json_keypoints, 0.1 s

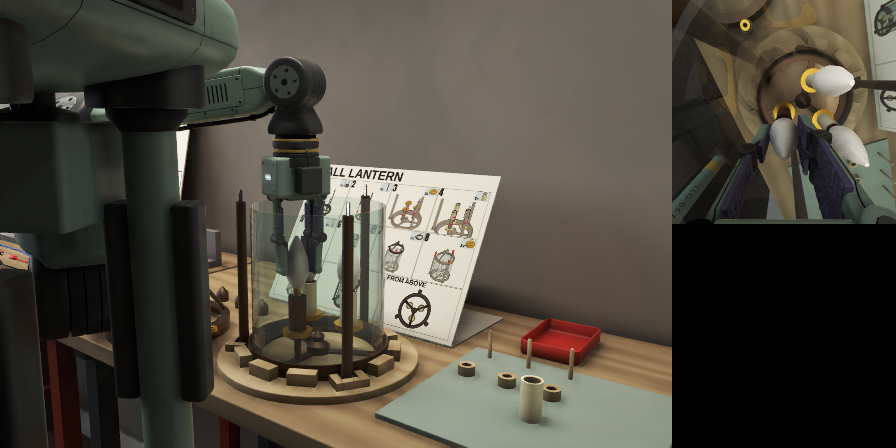R 455 -188 165, 0 0 -100, 62 -78 0, 33. Base. Camera -378 -348 367, 98 12 -18, 12 -99 0
{"arm": {"points": [454.9, -188.4, 284.6, 438.7, -167.5, 164.6, 471.4, -208.9, 164.6]}, "base": [0.0, 0.0, 0.000]}

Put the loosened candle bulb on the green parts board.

{"arm": {"points": [455.0, -188.4, 293.6, 440.1, -169.3, 173.6, 470.0, -207.2, 173.6]}, "base": [-0.1, 0.0, 0.000]}
